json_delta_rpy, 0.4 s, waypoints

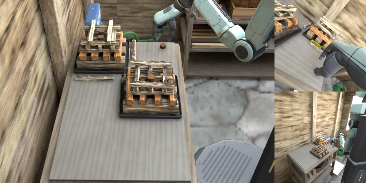R 548 -6 92, 0 1 -100, 81 58 0, 23, tips 19 27 149, 20 86 150, 8 52 89, -13 48 79. Base. Camera -137 1154 1015, 42 -59 -69, -81 -59 1

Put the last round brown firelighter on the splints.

{"arm": {"position": {"x": 16.9, "y": -36.1, "z": -33.5}, "rotation": {"roll": -0.5, "pitch": -0.2, "yaw": -0.1}, "thumb": {"thumb_x": 0.1, "thumb_y": -0.7, "thumb_z": 0.0}, "index": {"index_x": -0.1, "index_y": -0.2, "index_z": 0.0}, "middle": {"middle_x": -0.1, "middle_y": 0.2, "middle_z": -0.5}, "ring": {"ring_x": 0.0, "ring_y": -0.1, "ring_z": -0.7}}}
